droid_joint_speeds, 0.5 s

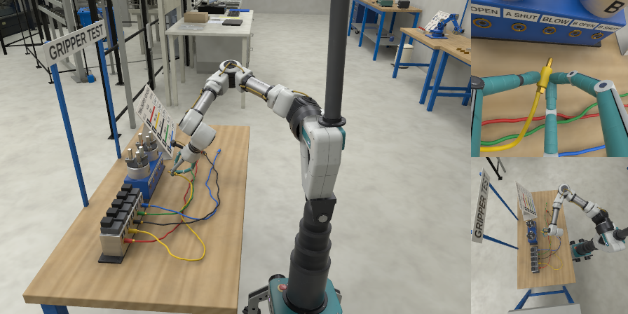R joints 113 49 -119 118 -121 86 19, 556 -289 82, 45 -40 -80, -61 -79 6, 7, tips 0 -20 198, 8 1 201, 1 2 199. Torso joints 300. Base. Camera 386 1064 917, -6 -87 -49, -100 6 1

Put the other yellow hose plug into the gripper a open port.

[-0.04, -0.10, -0.01, -0.04, -0.13, -0.30, -0.32, 0.88, 0.000, 0.001, -0.001, -0.005, -0.002, -0.004, 0.005, -0.002, -0.004, 0.000, 0.000, 0.000, 0.000]
